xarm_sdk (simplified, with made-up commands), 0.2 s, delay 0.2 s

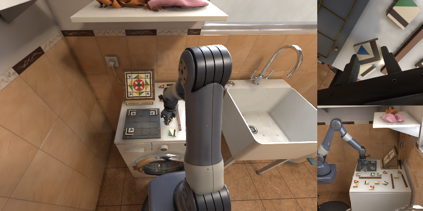R 470 31 55, 0 -1 -100, 73 -68 1, 44. Base. Camera 20 145 711, 66 -7 -75, -11 -99 0
arm.set_servo_cartesian([470.5, 31.2, 54.9, 179.7, 0.2, 46.8])
arm.set_gripper_position(340)
base.move(0.0, 0.0, 0.0)

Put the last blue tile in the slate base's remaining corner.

arm.set_servo_cartesian([427.7, 117.1, 59.5, 180.0, -0.2, 2.1])
arm.set_gripper_position(303)
base.move(0.0, 0.1, 0.0)
